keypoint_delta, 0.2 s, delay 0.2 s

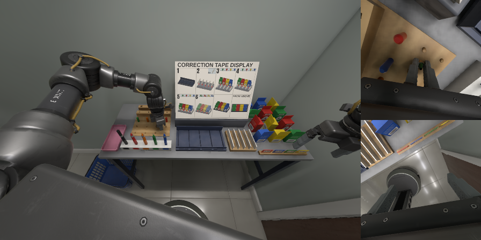R 478 389 198, 0 100 0, 96 0 -27, 110. L -118 579 440, 0 100 0, 33 0 -94, 13. Camera 599, 0 76 65, 100 0 0

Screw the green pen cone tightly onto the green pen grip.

R500500500 L499475495497499513503499488
